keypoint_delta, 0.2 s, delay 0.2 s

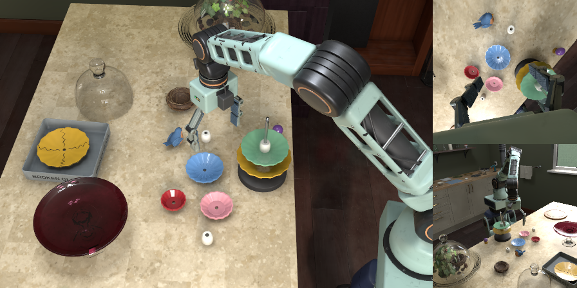R -7 988 865, 2 100 -1, 76 -1 65, 117. Base. Camera 1143, 0 77 64, 100 0 0

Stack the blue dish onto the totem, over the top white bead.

R473577501497499501497500501
